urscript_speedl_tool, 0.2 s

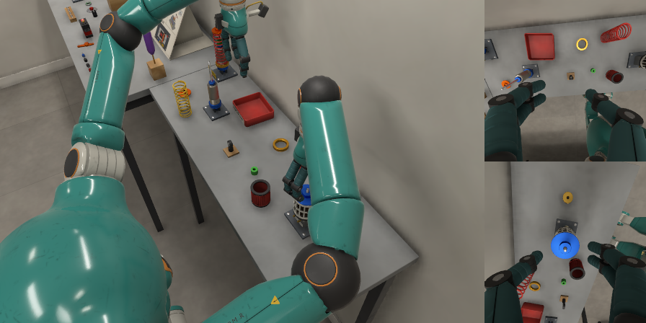R 104 666 524, 0 100 0, -75 0 -66, 69, tips 0 -43 145, 12 42 147, -12 43 146. L -47 552 819, 0 100 0, 34 0 -94, 61, tips 0 40 146, 12 -38 147, -12 -38 147. Base. Camera 826, -5 75 66, 100 7 0

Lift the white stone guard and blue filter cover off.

speedl(in_tool([-0.018, -0.006, 0.086, 0.00, 0.00, 0.00]), a=5) # right
rq_move(117) # right
set_thumb([0.000, 0.000, 0.000]) # right
set_index([0.000, 0.000, 0.000]) # right
set_middle([0.000, 0.000, 0.000]) # right
speedl(in_tool([0.000, 0.000, 0.000, 0.00, 0.00, 0.00]), a=5) # left
rq_move(133) # left
set_thumb([0.000, 0.000, 0.000]) # left
set_index([0.000, 0.000, 0.000]) # left
set_middle([0.000, 0.000, 0.000]) # left
set_base([0.000, 0.000, 0.00])
